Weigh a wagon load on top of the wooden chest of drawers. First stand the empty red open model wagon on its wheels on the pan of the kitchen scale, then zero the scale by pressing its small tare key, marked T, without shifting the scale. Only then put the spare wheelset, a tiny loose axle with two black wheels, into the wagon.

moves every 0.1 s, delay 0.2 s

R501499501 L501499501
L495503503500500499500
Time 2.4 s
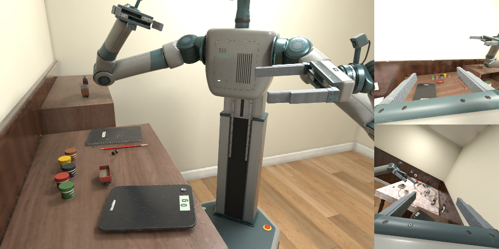C520 R460501478532508405411468468128e396561577 L540537402400507503502479598128e657582447

L485508505499499497497
L471516508499498495500
L459523510498496493497
L449530512498496491500
L443533513498495490500
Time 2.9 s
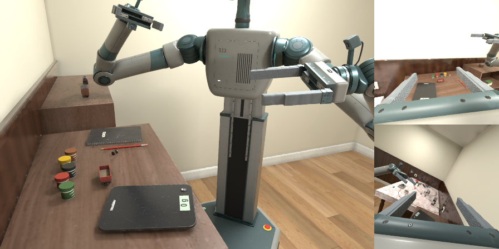C520 R460501478532508405411468468128e396561576 L536539403401510502500479598125e656582446

L440535514498495489500
L439536514497495489496
L438536515497495488500
L438536515497495488500
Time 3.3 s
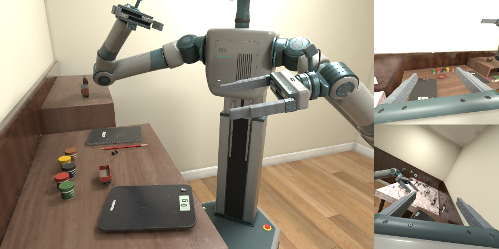C520 R460501478532508405411468468128e396561576 L518550406402521497493481598122e647582442

L439536514498494488500
L439536514498494489495
L440536514498494489500
L439536514497495489500
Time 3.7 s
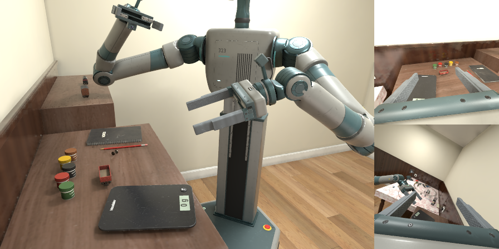C520 R460502478532508405411468468128e396561576 L497562411406533491486485598118e631583437

L440536514497495488500
L440536514497495488495
L440536514498494488500
L440536514498494489500
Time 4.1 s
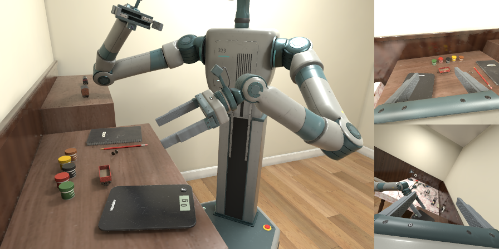C520 R460502478532508405411468468128e396561576 L477575415412544485478490597113e610586436

R502499501 L444534514498495489500
L449531513498495490500
L459525510498496492500
L470518508498497494497
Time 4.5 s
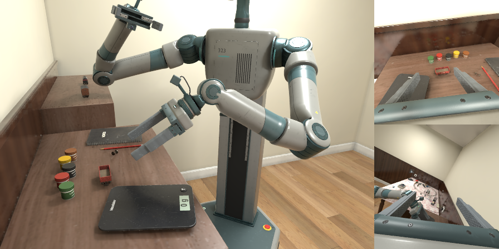C520 R460502478532508405411468468128e396561576 L456587419419555479472495596108e587586438

L482511505499498496497
hold
hold
hold
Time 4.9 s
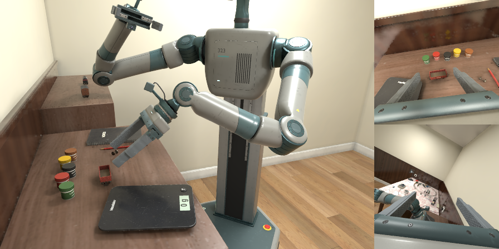C520 R459502478532508405411468468128e396561576 L444594421425561475468500595105e574585442

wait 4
L502498500
L503498501
hold
hold
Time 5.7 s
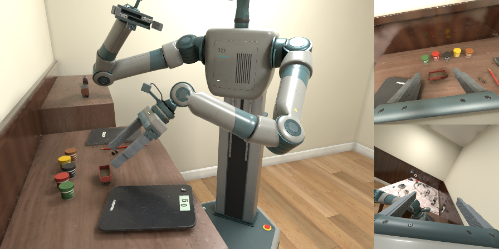C520 R460502478532508405411468468128e396561576 L443595422426562475468500595105e572585442

hold
L500500500500500500496
L496506498
L490513497
L485522495499499501496
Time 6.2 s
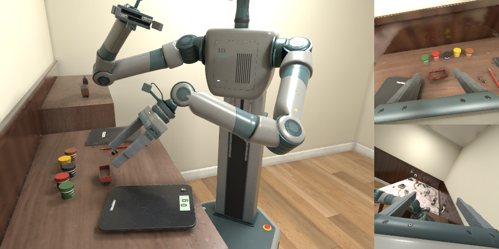C520 R460502478532508405411468467128e396561576 L444594422426562475468500595105e573585442

L481527494
L484526495500499501496
L489520496500499500500
L494511499500500500496
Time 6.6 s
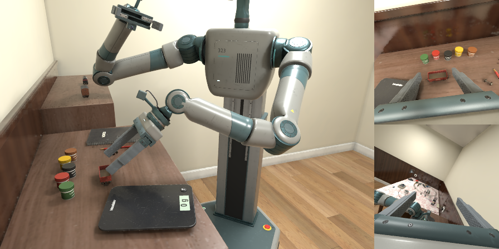C520 R460502478532508405411468468128e396561576 L439601420425561474467500594097e570587445

L498505500
L501501500500500500496
hold
L502499500500500500496
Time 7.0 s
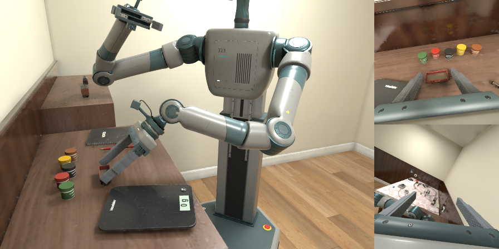C520 R460502478532508405411468468128e396561576 L436606419426562474467500594089e567588447

hold
L501498501500500500496
hold
L501498501500500500496
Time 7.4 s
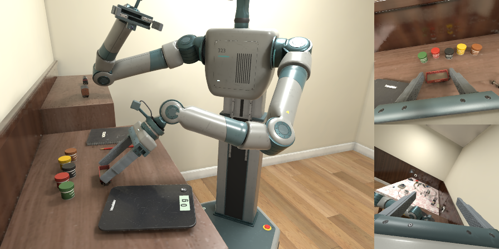C520 R460502478532508405411468468128e396561576 L436607419426562474467500594081e567588447

hold
L502499500500500501496
hold
L502499500500500500496
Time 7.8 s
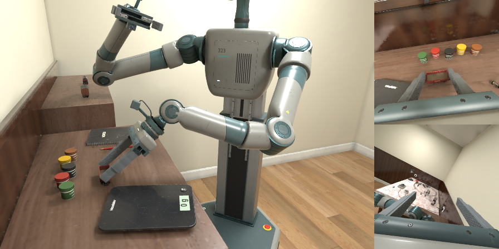C520 R460502478532507405411468468128e396561576 L436606419426562474467500594073e567588447

hold
L501499501500500500496
hold
hold
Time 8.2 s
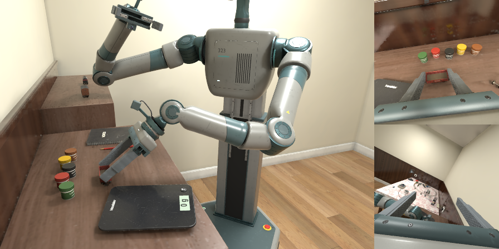C520 R460502478532508405411468467128e396561576 L436606419426561474467500594068e567588447

hold
L502489500
L502479500
L504464498
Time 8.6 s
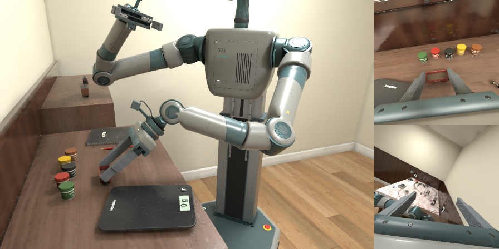C520 R460502478532507405411468468128e396561576 L436606419425561474467500594068e567588447

L507457495
L518460483
L530470471500501500500
L539483461500502500500
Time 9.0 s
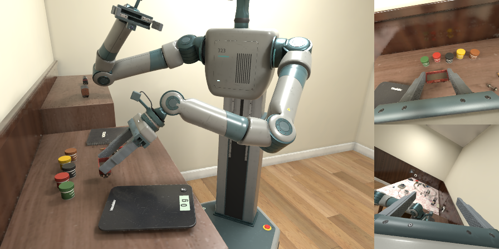C520 R460502478532507405411468467128e396561576 L436600418425561474467500594068e567584444

L544492456500503500500
L545497455
L545499455500502500500
L545501456500502500500
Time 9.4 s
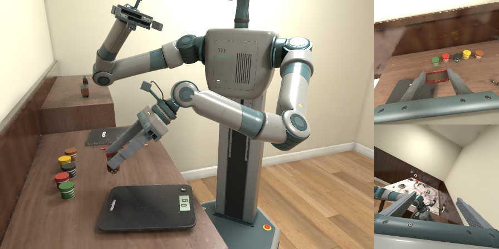C520 R460502478532508406411468467128e396561576 L447590407425562475468500595068e576579438

L543504457
L536513465499502500500
L527522474
L516525485
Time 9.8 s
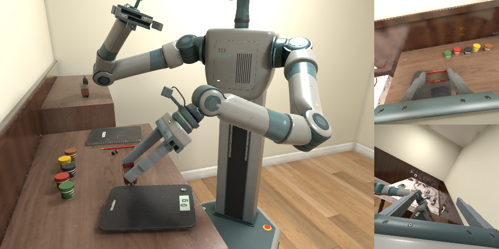C520 R460502478532507405411468468128e396561577 L460591394425562477470500596068e588578433

L508521493
L504513498
hold
hold
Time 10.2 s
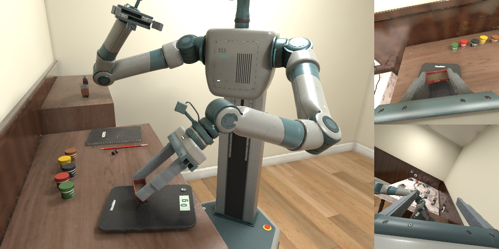C520 R460502478532508405411468467128e396561577 L468598386424561478472500596068e594580434

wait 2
L501499501
L501501501
L501502501
L501503500
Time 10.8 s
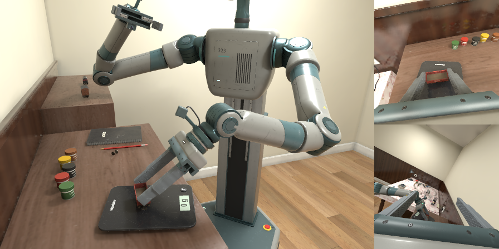C520 R460502478532508405411468467128e396561577 L468600386425562477472501596068e595581434

L501502500
L501502500
hold
L502501501
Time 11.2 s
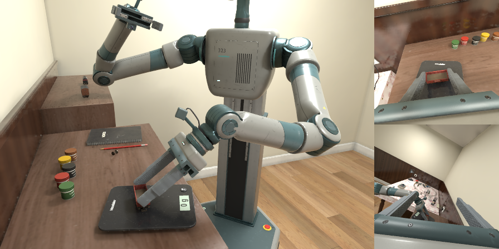C520 R460502478532508405411468468128e396561577 L468601386424562477472501596068e595581434

L502501501
L502502501
hold
L502499500500500500500
